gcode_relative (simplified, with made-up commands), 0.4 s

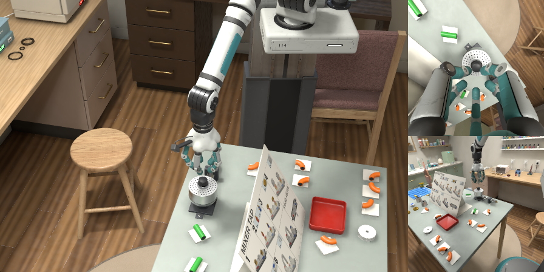R 584 -321 183, 0 0 -100, -94 35 0, 39, tips 0 -27 146, 26 -9 147, 16 22 146, -16 22 146, -26 -8 146. Base. Camera 1908 -345 1419, -76 2 -65, 2 100 0

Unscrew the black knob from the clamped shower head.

G91 G1 X-0.7 Y-0.1 Z-51.1 A0.0 B0.1 C0.7 S31.9
M100 (thumb) 0.0 5.3 -0.5
M100 (index) -5.3 2.2 -0.1
M100 (middle) -3.0 -3.8 0.0
M100 (ring) 3.0 -3.8 0.0
M100 (little) 5.4 2.4 -0.4
